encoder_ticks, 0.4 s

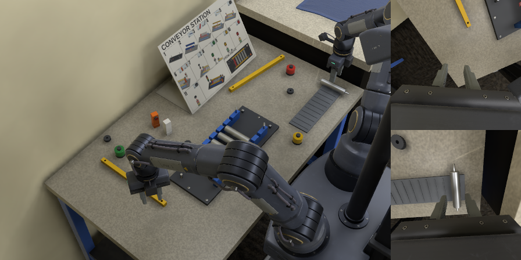R joints 58 26 13 99 -28 44 -30, 332 -525 77, 0 0 -100, 2 -100 0, 38. L joints 14 17 -2 95 -21 64 -42, 434 375 216, 0 0 -100, -56 -83 0, 34. Torso joints 528. Base. Camera -188 850 1447, 43 -47 -77, -76 -65 -3
2705,2339,2199,3176,1729,2554,1711,38,2213,2238,2023,3125,1812,2780,1571,34,528,0,0,2048

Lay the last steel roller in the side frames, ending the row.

2699,2407,2169,3179,1696,2482,1735,38,2213,2238,2023,3125,1812,2780,1571,34,528,0,0,2048
